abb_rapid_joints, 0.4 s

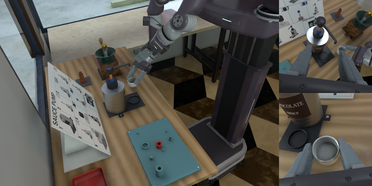R joints 22 67 86 27 146 53 1, 445 -236 46, 79 17 -59, 21 -98 0, 54. L joints -17 7 75 72 118 30 37, 476 -43 311, 44 -60 -67, -77 -63 6, 54. Torso joints 933. Base. Camera 809 615 743, -32 -69 -65, -87 48 -8
T_ROB_R: MoveAbsJ [22.0,66.7,86.1,26.7,145.8,53.1,0.5], vmax, fine, tool0;
T_ROB_R: g_MoveTo 53.5;
T_ROB_L: MoveAbsJ [-17.1,6.9,75.1,71.9,118.2,30.2,36.5], vmax, fine, tool0;
T_ROB_L: g_MoveTo 54.3;
Set_torso [933.2];
Set_base [0.0,0.0,0.0];

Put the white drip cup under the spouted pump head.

T_ROB_R: MoveAbsJ [4.1,69.6,83.3,20.8,155.4,48.1,3.7], vmax, fine, tool0;
T_ROB_R: g_MoveTo 48.6;
T_ROB_L: MoveAbsJ [-17.1,6.5,74.9,72.3,117.9,30.2,36.8], vmax, fine, tool0;
Set_torso [931.3];
Set_base [0.0,0.2,0.0];
